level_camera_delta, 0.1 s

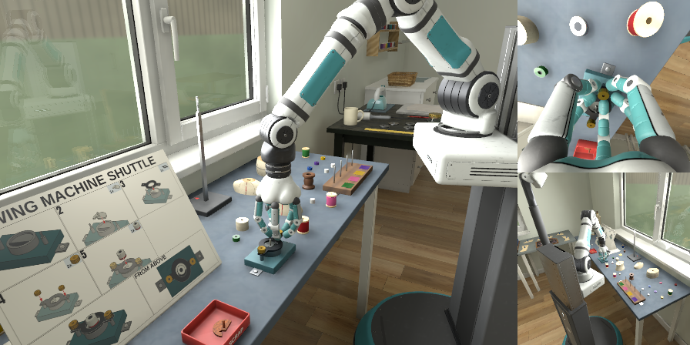R 35 453 798, 0 100 0, 40 0 -92, 25, tips 0 -21 146, 19 -6 146, 12 17 146, -12 17 146, -20 -6 147. Base. Camera 506, -1 35 94, 100 3 0

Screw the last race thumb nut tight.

R500500500500448500501i500500500m500500500r501500500l500500500 B500500500
